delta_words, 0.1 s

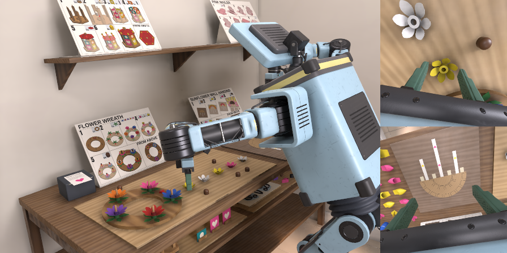R 429 315 1733, 0 100 0, -69 0 -72, 110. L -42 568 1234, 0 100 0, 7 0 -100, 59. Base. Camera 600, -2 26 97, 100 6 0

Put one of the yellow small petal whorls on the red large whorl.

L right 0 close 22 B500500500
